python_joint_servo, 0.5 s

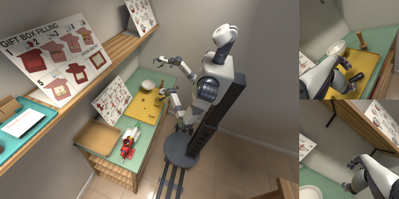R joints -3 15 9 132 13 -55 8, 534 -292 1137, 61 0 -79, 79 -5 61, 51, tips 15 14 124, 23 80 125, 6 80 125, -10 40 66, -21 39 60. L joints 5 0 -55 95 -7 -53 30, 382 -158 880, 3 -22 -98, -85 51 -14, 46, tips 15 -16 124, 24 -78 125, 7 -78 125, -10 -40 65, -21 -39 59. Torso joints 868. Base. Camera 199 900 1891, 21 -67 -72, -93 -36 6
right.servo_j([-0.052, 0.259, 0.155, 2.296, 0.220, -0.957, 0.133])
right.gripper.move(0.051)
right.move_thumb(0.015, 0.014, 0.124)
right.move_index(0.023, 0.080, 0.125)
right.move_middle(0.006, 0.080, 0.125)
right.move_ring(-0.010, 0.040, 0.066)
right.move_little(-0.021, 0.039, 0.060)
left.servo_j([0.090, 0.007, -0.953, 1.657, -0.120, -0.925, 0.518])
left.gripper.move(0.046)
left.move_thumb(0.015, -0.016, 0.124)
left.move_index(0.024, -0.078, 0.125)
left.move_middle(0.007, -0.078, 0.125)
left.move_ring(-0.010, -0.040, 0.065)
left.move_little(-0.021, -0.039, 0.059)
torso.move(0.868)
base.move(0.000, 0.000, 0.000)

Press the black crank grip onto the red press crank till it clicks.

right.servo_j([-0.052, 0.260, 0.156, 2.296, 0.221, -0.956, 0.132])
right.gripper.move(0.050)
right.move_thumb(0.014, 0.014, 0.124)
right.move_index(0.023, 0.080, 0.126)
left.servo_j([0.089, -0.025, -0.943, 1.472, -0.159, -0.764, 0.546])
left.move_thumb(0.015, -0.016, 0.125)
left.move_middle(0.006, -0.078, 0.125)
